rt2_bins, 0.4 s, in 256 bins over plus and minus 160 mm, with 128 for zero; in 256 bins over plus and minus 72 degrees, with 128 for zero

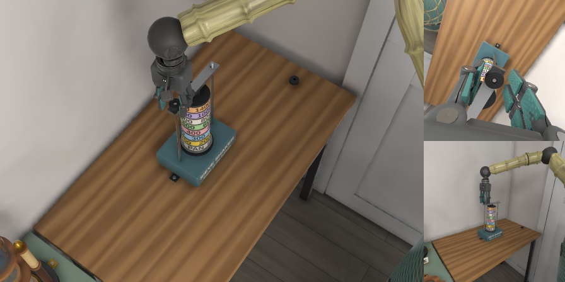R 772 -286 350, 0 -1 -100, 100 -9 0, 44. Camera 444 425 1458, 16 -49 -86, -95 -32 0

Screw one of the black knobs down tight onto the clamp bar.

0 128 129 128 129 128 211 153
